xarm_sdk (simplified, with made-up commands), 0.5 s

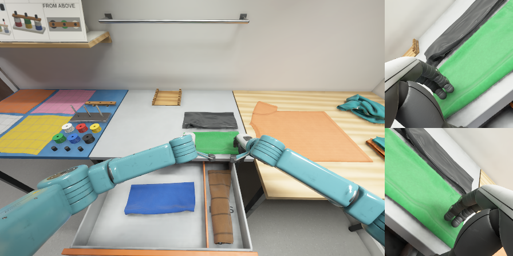R 550 -192 776, 11 0 -99, 99 -1 11, 58, tips 15 11 124, 21 83 125, 4 83 125. L 556 10 776, 11 0 -99, -99 1 -11, 58, tips 15 -10 124, 22 -83 125, 4 -83 125. Base. Head 0 45. Camera 179 0 1292, 71 0 -71, 0 -100 0
right.set_servo_cartesian([549.8, -191.8, 775.9, 173.9, -0.1, 89.5])
right.set_gripper_position(510)
right.move_thumb(14.7, 10.5, 124.2)
right.move_index(21.0, 83.1, 125.1)
right.move_middle(3.8, 83.3, 125.3)
left.set_servo_cartesian([556.2, 10.2, 776.2, -173.8, 0.1, -90.3])
left.set_gripper_position(509)
left.move_thumb(14.8, -10.4, 123.9)
left.move_index(21.6, -82.8, 125.2)
left.move_middle(4.1, -83.1, 125.2)
base.move(0.0, 0.0, 0.0)
head.move(0.1, 45.0)

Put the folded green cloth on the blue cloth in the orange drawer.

right.set_servo_cartesian([550.2, -191.6, 771.5, 173.9, -0.1, 89.5])
right.set_gripper_position(512)
right.move_thumb(14.7, 10.4, 124.2)
right.move_index(21.0, 83.3, 125.1)
right.move_middle(3.9, 83.4, 125.3)
left.set_servo_cartesian([556.3, 10.3, 771.1, -173.8, 0.1, -90.3])
left.set_gripper_position(511)
left.move_thumb(14.8, -10.3, 123.9)
left.move_index(21.5, -82.2, 125.1)
left.move_middle(4.1, -83.2, 125.2)
base.move(0.0, 0.1, 0.0)
head.move(0.1, 44.9)
